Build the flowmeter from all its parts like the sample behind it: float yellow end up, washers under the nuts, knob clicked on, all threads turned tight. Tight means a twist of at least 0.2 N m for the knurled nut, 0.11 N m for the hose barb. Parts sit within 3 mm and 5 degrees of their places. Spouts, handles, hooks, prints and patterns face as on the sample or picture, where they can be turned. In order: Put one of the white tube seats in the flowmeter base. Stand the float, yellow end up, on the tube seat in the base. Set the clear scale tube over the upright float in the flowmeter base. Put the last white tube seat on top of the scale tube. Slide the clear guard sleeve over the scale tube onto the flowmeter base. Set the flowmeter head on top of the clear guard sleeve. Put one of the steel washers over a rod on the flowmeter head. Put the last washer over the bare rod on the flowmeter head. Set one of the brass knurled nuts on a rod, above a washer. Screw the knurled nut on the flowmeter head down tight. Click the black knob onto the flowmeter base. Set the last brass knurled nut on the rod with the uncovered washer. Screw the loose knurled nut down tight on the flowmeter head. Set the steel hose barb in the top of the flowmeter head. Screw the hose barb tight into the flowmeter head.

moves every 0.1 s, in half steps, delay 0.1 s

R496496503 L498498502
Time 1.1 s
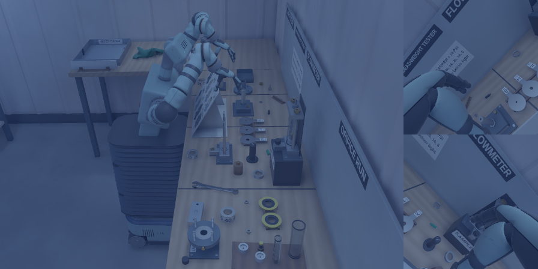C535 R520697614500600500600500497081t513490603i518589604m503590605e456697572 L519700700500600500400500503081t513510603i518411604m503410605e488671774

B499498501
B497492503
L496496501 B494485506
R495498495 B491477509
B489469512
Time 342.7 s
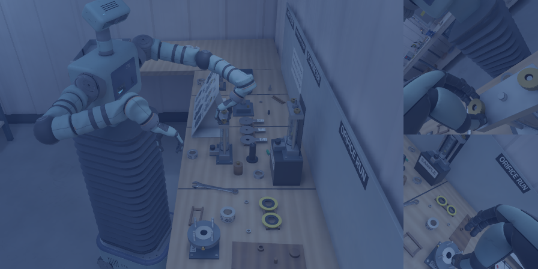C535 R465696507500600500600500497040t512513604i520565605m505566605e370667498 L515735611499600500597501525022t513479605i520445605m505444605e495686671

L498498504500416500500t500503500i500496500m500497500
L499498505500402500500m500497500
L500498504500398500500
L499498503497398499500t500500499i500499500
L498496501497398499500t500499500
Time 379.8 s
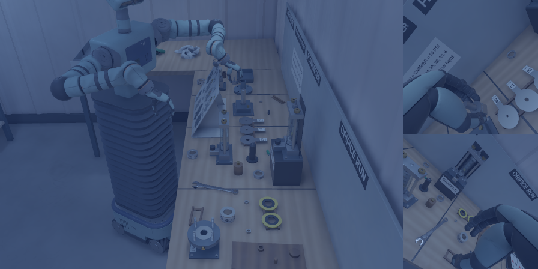C535 R456696561500600500599500483040t512513604i520565605m505566605e361667566 L532723683500600500400500500017t513477604i520448605m506446605e509678759

B522440525
B520444524
B518449522
B517454519
B514461516
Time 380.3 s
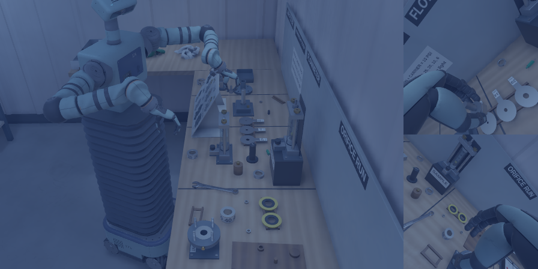C535 R462696533500600500600500492040t512513604i520565605m505566605e368667529 L527723661500600500400500490017t513477604i520448605m506447605e497678735

B511469513
B508478509
B505487505
hold
Lt500492498
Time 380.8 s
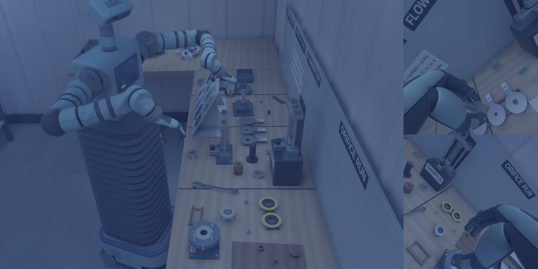C535 R467696519500600500600500497040t512513604i520565605m505566605e372667512 L525723651500600500401500486017t513477604i520448605m506447605e492678724

hold
hold
hold
hold
hold
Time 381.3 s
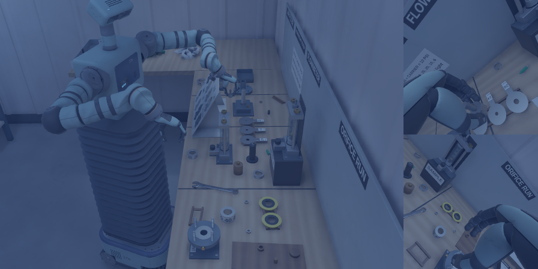C535 R467695521500600500600500497040t512513604i520565605m505566605e372667512 L526723652500600500401500486017t512477604i520448605m506446605e493678723

Lt501491498
Lm500503499
hold
L498498501
L496498493
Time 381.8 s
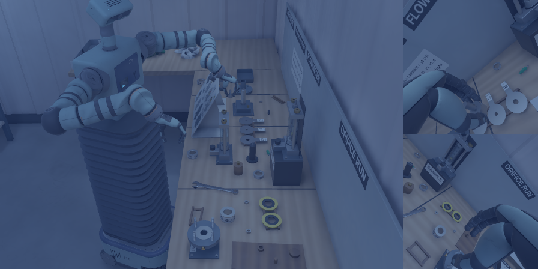C535 R467696520500600500600500497040t512513604i520565605m505566605e372667512 L525723652500600500401500486017t512477604i520448605m506446605e493678723

L492496482t502490498
L486496464
L483496450500498500500i499507498m499504498
L475498433
L472498424t501489497
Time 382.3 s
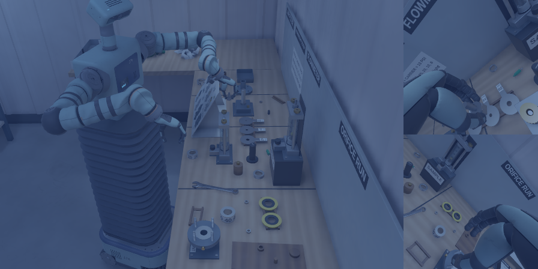C535 R467696520500600500600500497040t512513604i520565605m505566605e372667512 L523723644500600500401500485017t513477605i520448605m506447605e495678716

L472496424500498500500
L475498429
L481506447
L485514467
L492516486497498499500
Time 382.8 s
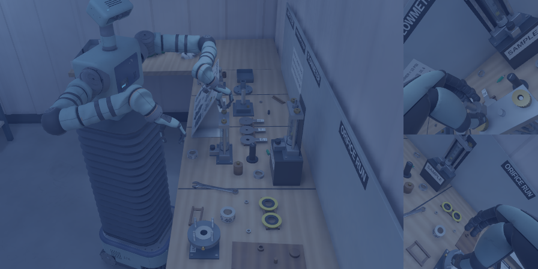C535 R467696520500600500600500497040t512513604i520565605m505566605e372667512 L517724624500600501401500484017t513477604i520448605m505447605e498677696

L497516499
hold
hold
hold
L500504500
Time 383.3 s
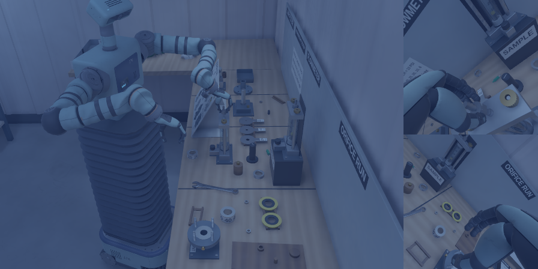C535 R467696520500600500600500497040t512513604i520565605m505566605e372667512 L516728622500600500401500483017t513477604i520448605m505447605e498679693

L501512497
L500516500
L499518503
L499516503
L499512503500500500500e497518499
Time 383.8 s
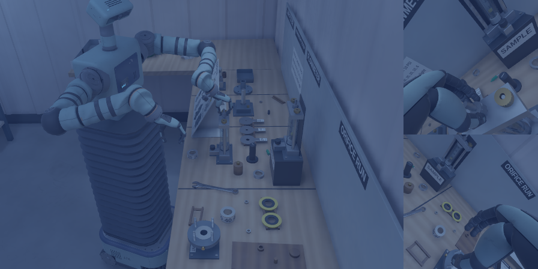C535 R467696520500600500600500497040t512513604i520565605m505566605e372667512 L516732621500600500401500483017t513477604i520448605m505447605e497682693

hold
hold
hold
L499502503500544500500t502488497i499508498
L498502501500588500500t502486497m500504499
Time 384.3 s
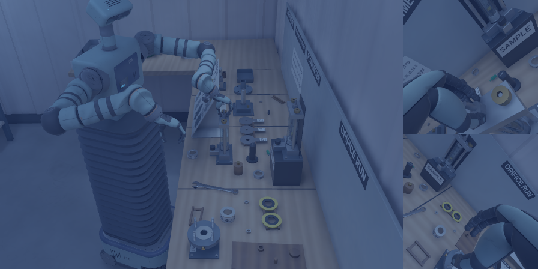C535 R467696520500600500600500497040t512513604i520565605m505566605e372667512 L516733621500600500401500483017t512477604i520448605m505447605e497684692

L498500504500604500500m500505499
L499500505500606500500t500487496m500505498
L500500504498606501500t499488496
L499500503497606499500
L499500503497606499500
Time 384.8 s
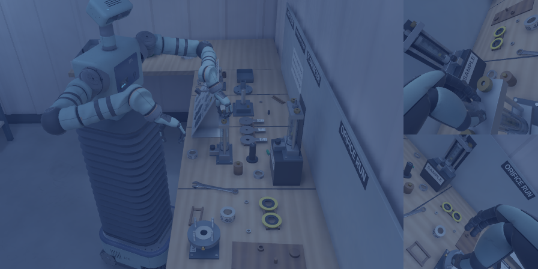C535 R467696520500600500600500497040t512513604i520565605m505566605e372667512 L516734621499600501427499568014t514475604i520450605m505447605e495689711

L500500504498606501500
L500500504498606501500
L501498502497606499500
L501498502497606499500t498489497
L498498501498606501500
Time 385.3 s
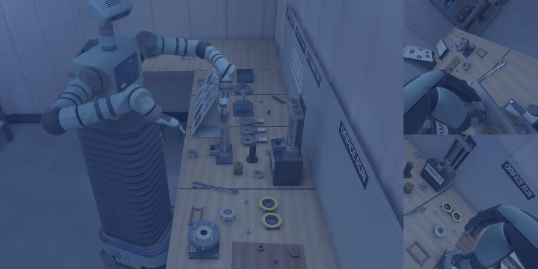C535 R467696520500600500600500497040t512513604i520565605m505566605e372667512 L515734621500600501518499598014t514475604i520450605m505447604e494690711

L498498501500606500500
L498498501500606500500
L498498501500606500500
L498498501500598500500
L497498499500562500500
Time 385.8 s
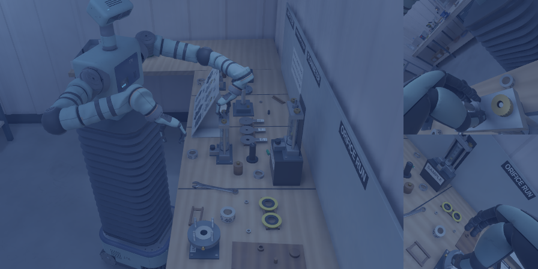C535 R467696520500600500600500497040t512513604i520565605m505566605e372667512 L516734622500600500593500538014t514475604i520450605m505447604e495688686

hold
L496498500t497489497
hold
Lt497491498i499504499m500504499
L496496500t500497500i500501500m500501500
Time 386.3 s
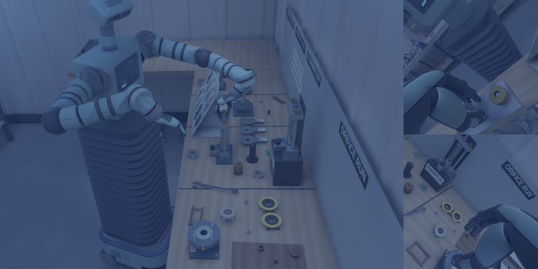C535 R467696521500600500600500497040t512513604i520565605m505566605e372667512 L516734622500600500599500512014t514475604i520451605m505447604e494686678

L497494499500496500500t501500500i500499500m500499500
L499486498500482500500t501501500i500498500m500499500
L499480498500466500500t500502500i500498500m500498500
L498484501500438500500t500502500i500498500m500497500
L498492504500412500500t500503500i500497500
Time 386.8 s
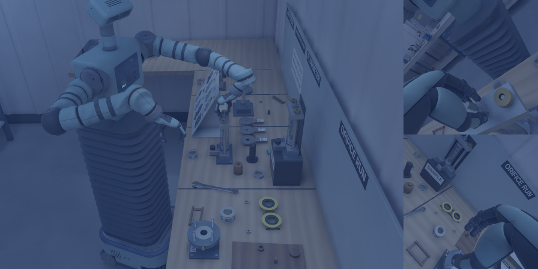C535 R467696520500600500600500497040t512513604i520565605m505566605e372667512 L516732621500600501597500526018t515478605i521448606m505446605e495686681

L500496507497402499500t499502500i500495500
L500498507497400499500i499495500m500498500
L499496503498400501500
L498496501498400501500t499500500
L498498501499400498500
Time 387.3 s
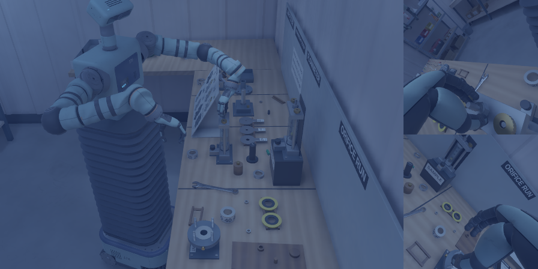C535 R467696521500600500600500497040t512513604i520565605m505566605e372667512 L516731622500600501540499592025t514480605i520442606m505442605e495690706

L498498501499400498500
L498496501498400501500
L499498503498402501500
L499498503499400498500
L498496501499400498500
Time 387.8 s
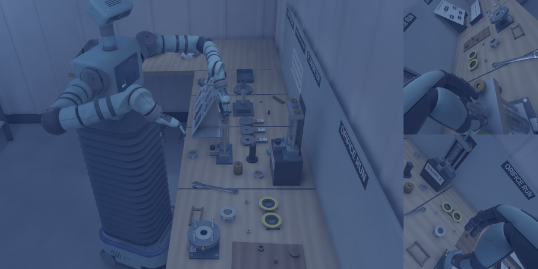C535 R467696520500600500600500497040t512513604i520565605m505566605e372667512 L516731622499600501449499586026t513480605i520442606m505442605e495684715

L500496500499400498500
L501496502500398500500
L499496503500398500500
L499498503502404499500
L499504503503428498500
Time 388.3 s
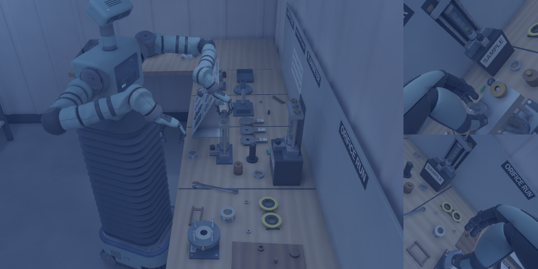C535 R467696520500600500600500497040t512513604i520565605m505566605e372667512 L516731622499600499400499507026t513480605i520442606m505442605e497681699

L499508503502454499500
L498506504500476500500
hold
hold
hold
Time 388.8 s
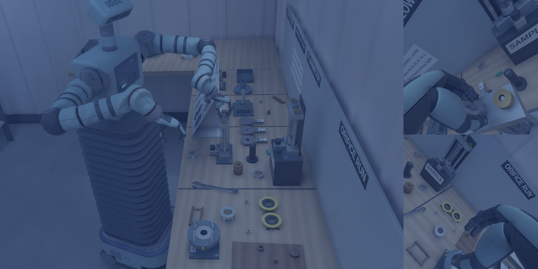C535 R467696520500600500600500497040t512513604i520565605m505566605e372667512 L516733622500600499405500468026t513480605i520442606m505442605e497677689

Lt500496500i500504500m501502501
Lt500494500i500506500m501504501
Li500506500m500505500
Li500502500m500506500
Lt500500499m500506499
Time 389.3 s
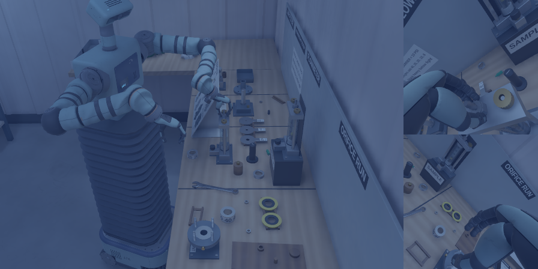C535 R467696520500600500600500497040t512513604i520565605m505566605e372667512 L516733621500600500405500469019t513477605i520445606m506445606e497677688

Lt500493498i499505498m500503498
Lt501486496i499508497m499505497
Li499508498
L498498504500506500500
L498498504500546500500m500505498
L498498504501588502500t501487496m500506498
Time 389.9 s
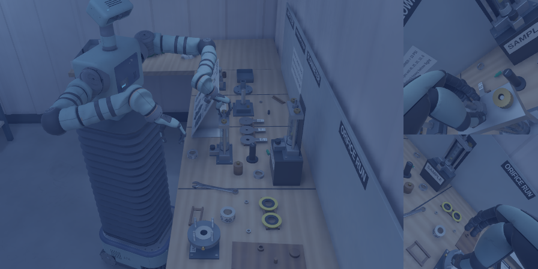C535 R467696520500600500600500497040t512513604i520565605m505566605e372667512 L516733621500600500403500475016t513475604i520447606m505446605e497678689

L499498505500606500500t500486496i499508498e495528591
L500498504497610499500t500485495i498509497m500508497
L499498503498612501500
L499498503500612500500
L499498503497610499500
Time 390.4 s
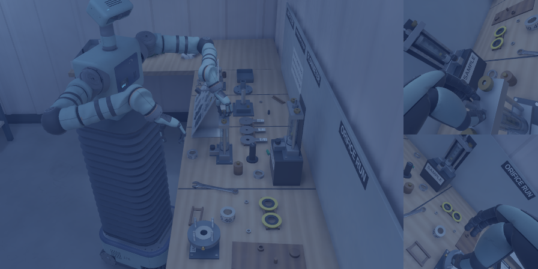C535 R467696520500600500600500497040t512513604i520565605m505566605e372667512 L516733621499600501427498569015t514474604i520447606m505446605e496684710

L499498503497610499500
L501498502497610499500
L501498502498610501500
L499496503498610501500
L499496503498610501500
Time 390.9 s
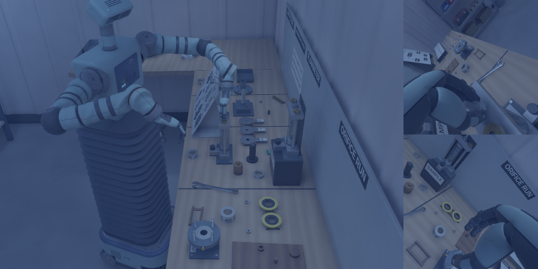C535 R467696520500600500600500497040t512513604i520565605m505566605e372667512 L516733622500600501522499597014t514474604i520448605m505446605e495686712

L498498501498610501500
L498496501500610500500t499485495
L498496501500610500500
L496496500500604500500
L496496500502564499500
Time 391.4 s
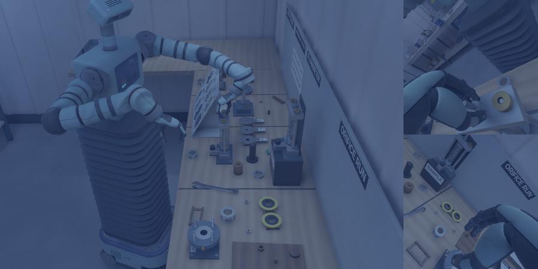C535 R467696520500600500600500497040t512513604i520565605m505566605e372667512 L516733622499600499595501530015t514474604i520448605m505447605e496687686

L497496502501522497500
L497496502
Lt497484495i499507498
Lt498488496i499506498m500505498
L497496502502496499500t499496499i500502499m500502499
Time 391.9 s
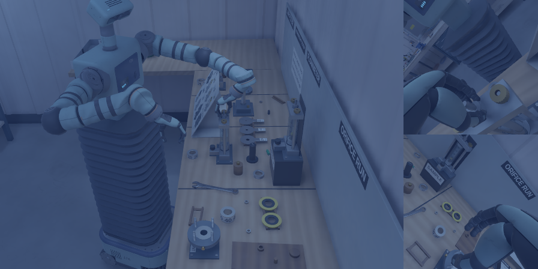C535 R467696520500600500600500497040t512513604i520565605m505566605e372667512 L516733622500600499599500511015t513475604i520448605m505447605e495685678

L497494502500492500500t501500500i500499500m500499500
L498488501500482500500t501501500i500498500m500499500
L498482501500466500500t500501500i500498500m500498500
L498488504500438500500t500502500i499498500m500497500
L499496505500412500500t500503500i500496500m500496500
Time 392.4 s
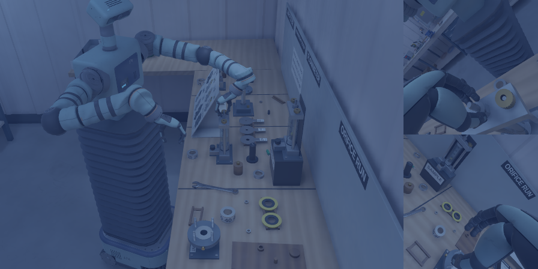C535 R467696520500600500600500497040t512513604i520565605m505566605e372667512 L516731621500600500595500531019t514477605i520446605m505445605e495685682

L500498504500402500500t499503500i500496500
L500498504498400501500e498504592
L499496503498400501500
L498498504498400501500
L498498501497400499500
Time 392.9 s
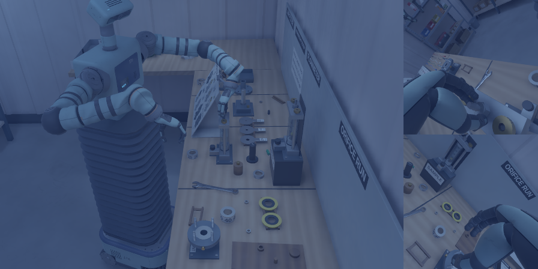C535 R467696520500600500600500497040t512513604i520565605m505566605e372667512 L516731622500600501532499595025t513480605i520442605m505442605e496687707

L498498501499400498500
L497496502500402500500
L497496502498402501500
L501496502497400499500
L501496502499400498500
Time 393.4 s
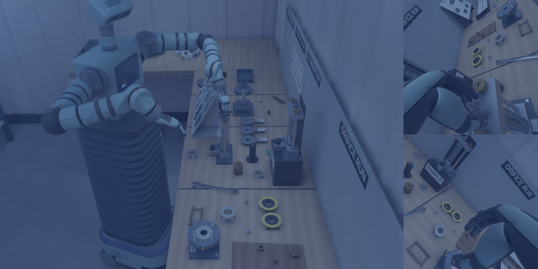C535 R467696520500600500600500497040t512513604i520565605m505566605e372667512 L516731622499600501441499581026t513480605i520442605m505442605e495679715

L501498502500400500500
L500496500500400500500
L498496501502400499500
L499498503502404499500
L499504503502426499500
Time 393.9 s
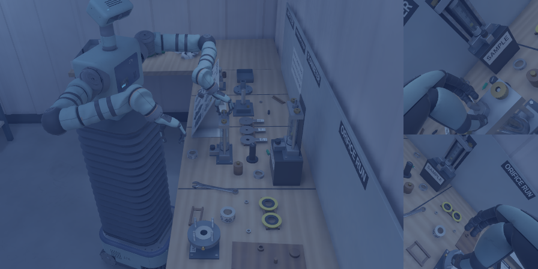C535 R467696520500600500600500497040t512513604i520565605m505566605e372667512 L516731622499600499400499500026t513480605i520442605m505442605e498676699

L499510503502452499500
L499506505502476499500
L499500505
hold
hold
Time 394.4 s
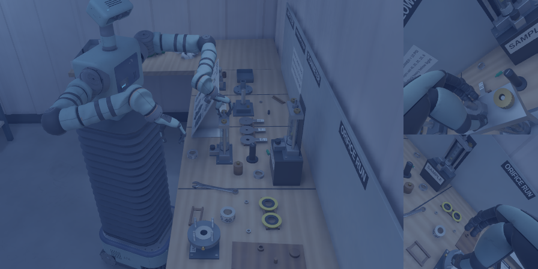C535 R467696520500600500600500497040t512513604i520565605m505566605e372667512 L516733622500600500405500470026t513480605i520442605m505442605e498673688

Lt499496500i500503500m500503500
Lt499494500i500505500m500505500
Lt500494500i500505500
Lt500499500i500505500m500505500
Lt500498500i500501500m500501500
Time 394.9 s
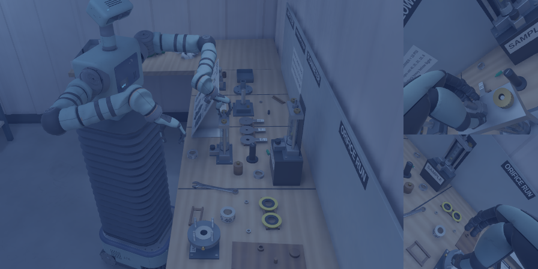C535 R467696520500600500600500497040t512513604i520565605m505566605e372667512 L516733622500600500405500470019t512477605i520445606m505446606e497673688

Lt501492498i499504499m500503499
Lt501485496i499506498m500505498
Lt502481494i499508497m500507497
L499498503500508500500t502483494
L499498503500546500500t502482494i498509497m500508496
L499498503500586500500m500508497
L500498504498604501500t501484495
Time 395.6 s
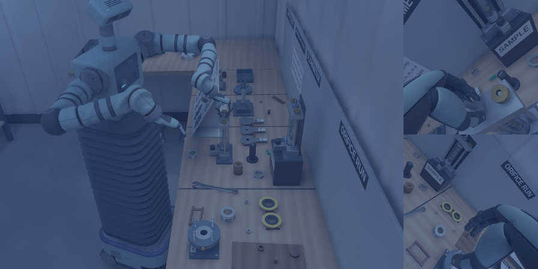C535 R467696520500600500600500497040t512513604i520565605m505566605e372667512 L516733621500600500400500493015t513474604i520447605m505446605e498675692

L500498504498610501500
L499498503500610500500
L498498504500610500500
L498498504498612501500t499484495i499508498
L499498503498610501500
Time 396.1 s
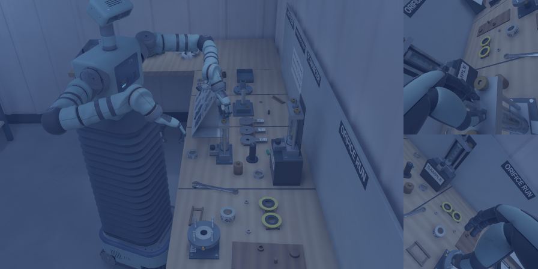C535 R467696520500600500600500497040t512513604i520565605m505566605e372667512 L516733622500600502444498583015t514474604i520446605m505446605e496681713

L500498504498608501500
L499498503497608502500
L498498501497610502500
L498498501498610501500
L498498501498610501500t498485495m500509496
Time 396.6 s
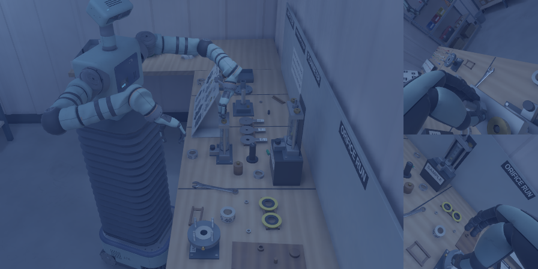C535 R467696520500600500600500497040t512513604i520565605m505566605e372667512 L516733622500600501543499590015t514474604i520447605m505446605e496686709

L497498502500610500500
L497498502500610500500
L497496502502602499500
L497496502502564499500
hold
